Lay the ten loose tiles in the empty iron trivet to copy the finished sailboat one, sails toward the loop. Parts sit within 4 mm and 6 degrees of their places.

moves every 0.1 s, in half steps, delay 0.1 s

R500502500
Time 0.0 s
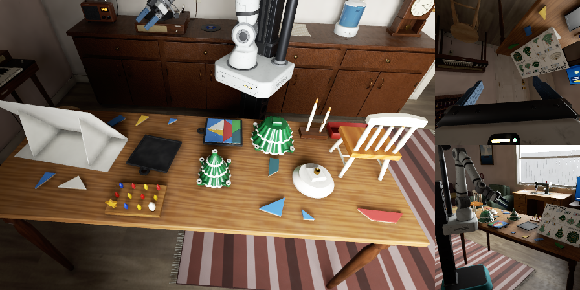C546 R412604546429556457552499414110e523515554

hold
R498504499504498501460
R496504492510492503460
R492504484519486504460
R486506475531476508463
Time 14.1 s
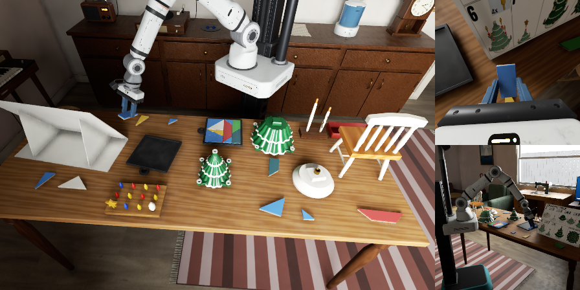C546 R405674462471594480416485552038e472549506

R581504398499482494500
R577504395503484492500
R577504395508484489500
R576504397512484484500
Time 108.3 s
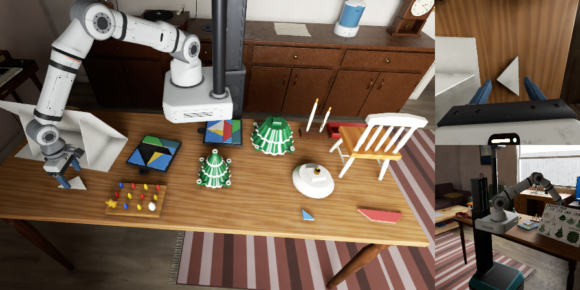C546 R366688387500600499493499400071e414566438

R501506498
R501508498
R501514498
R503520500
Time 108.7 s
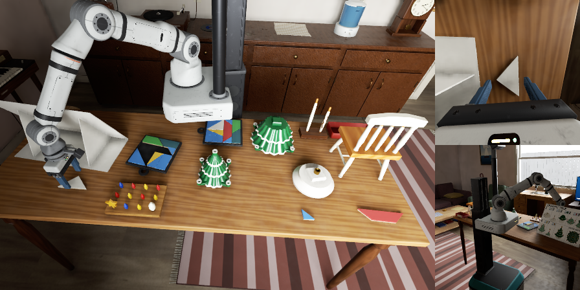C546 R365689387500600499493499400071e414567437

R503524500
R501524498
R501516498
R501510498
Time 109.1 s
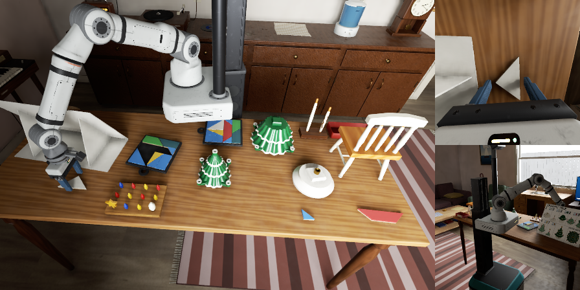C546 R365693387500600499493499400071e413570436

R504506498
hold
hold
R501502498502502501473
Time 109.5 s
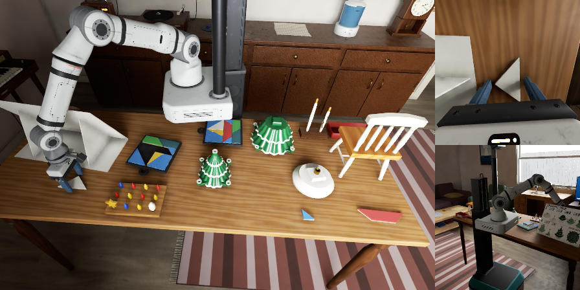C546 R366694387500600499493499400071e413570436

hold
hold
hold
hold
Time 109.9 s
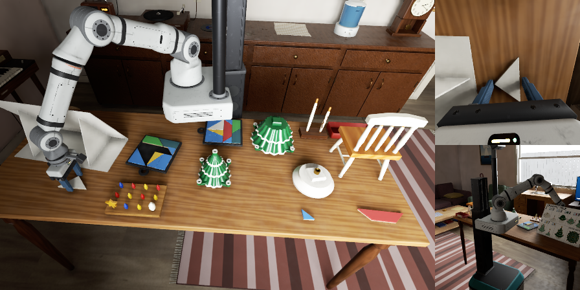C546 R365694387499600500492500400055e413571436

R503502500
hold
hold
hold
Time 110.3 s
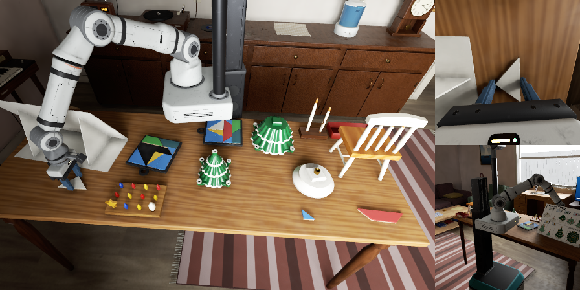C546 R366694387499600500492500400054e413570436

R501498498
R501486498e477496511
R503470500e477478511
R503456500500500500500e479466512
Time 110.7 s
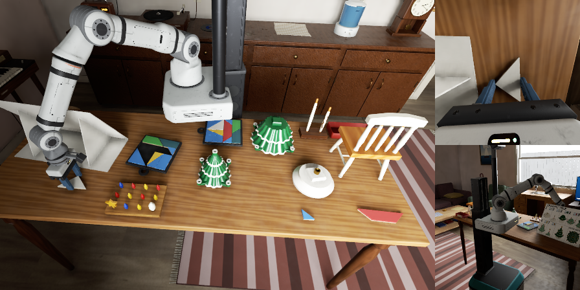C546 R365692387499600500492500400054e413567436

R503450500e481464513
R501454498e479466512
R504456498e479466512
R504460498e477468511
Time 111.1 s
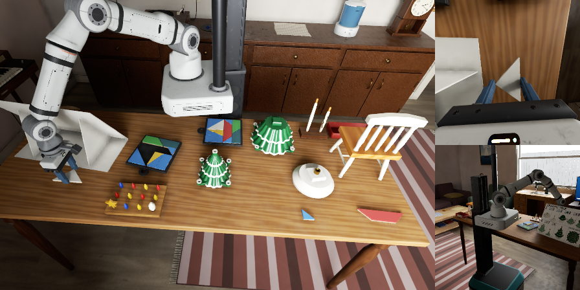C546 R365681387499600500492500400054e414557436

R503460500e477470511
R501462498e476472513
R501468498e476476510
R503482500e474486509
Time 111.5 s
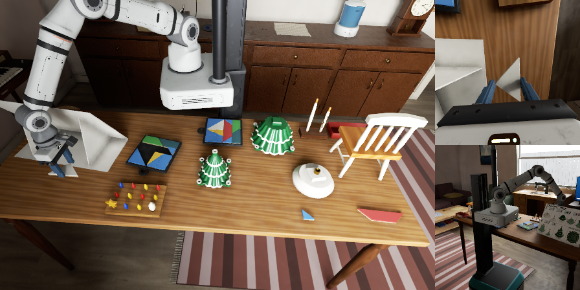C546 R365672387499600500492500400054e414548436

hold
hold
R502502497
hold
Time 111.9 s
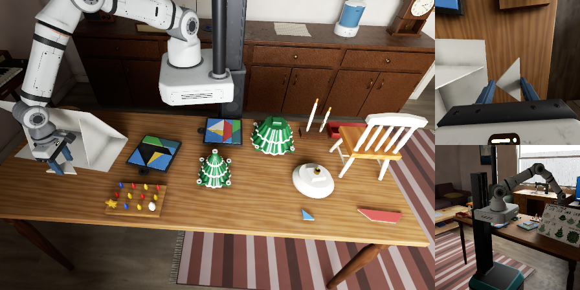C546 R365671387499600500492500400054e413547436

hold
B498500500
B491500501
B481500503
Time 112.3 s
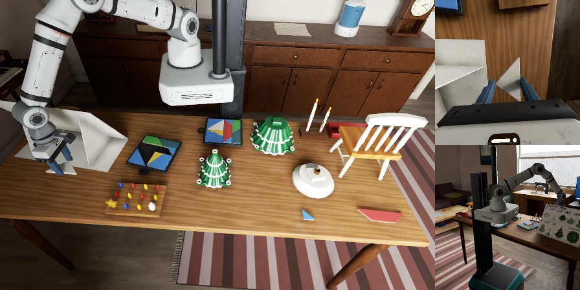C546 R366671387499600500492500400054e414547436

B470500506
B461500508
B456499510
B450499511
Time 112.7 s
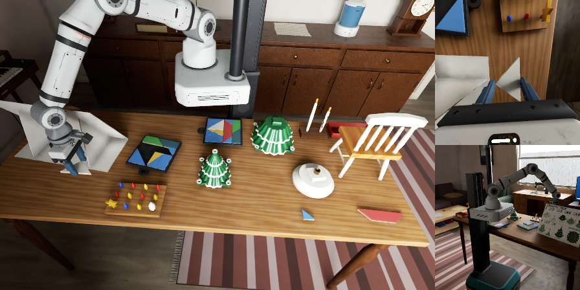C546 R381671387499600500493500400054e428549438

B445500511
B442500512
B441500515
B441500515
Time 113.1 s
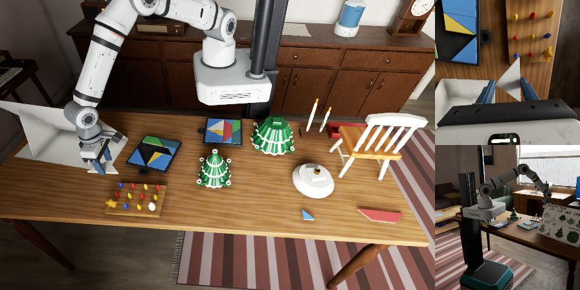C546 R408671387499600500496500400054e454550440

B444500515
B449500515
B455500515
B463500514
